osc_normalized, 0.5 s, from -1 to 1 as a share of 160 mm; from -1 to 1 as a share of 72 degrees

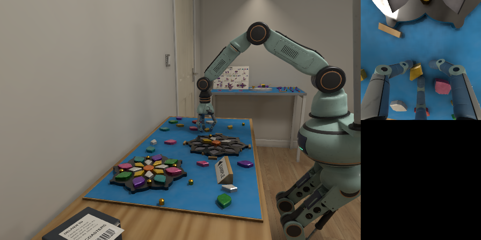R 535 -38 28, -1 0 -100, 99 -11 -1, 40, tips 0 -28 147, 24 14 146, -24 14 147. Base. Camera 359 1228 433, 24 -94 -26, -97 -24 -3

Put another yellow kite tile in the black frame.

[0.000, 0.000, 0.000, 0.000, 0.000, 0.000, 0.61, 0.000, 0.039, 0.001, -0.035, -0.020, 0.000, 0.028, -0.018, 0.000, 0.000, 0.000, 0.000]
